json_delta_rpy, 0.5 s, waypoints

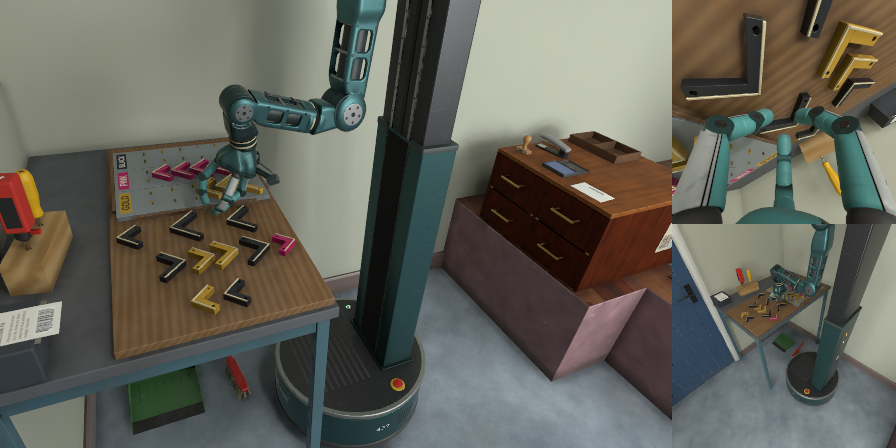R 424 34 940, 51 7 -86, 78 38 49, 31, tips 0 -24 152, 21 12 152, -20 12 152. Base. Camera 559 945 1487, -37 -75 -55, -91 40 6

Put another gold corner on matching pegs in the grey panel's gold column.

{"arm": {"position": {"x": -4.0, "y": 65.5, "z": -2.5}, "rotation": {"roll": 14.8, "pitch": 22.3, "yaw": -51.0}, "thumb": {"thumb_x": 0.0, "thumb_y": -0.1, "thumb_z": 0.0}, "index": {"index_x": -0.2, "index_y": 0.1, "index_z": 0.0}, "middle": {"middle_x": 0.8, "middle_y": -0.2, "middle_z": 0.0}}}
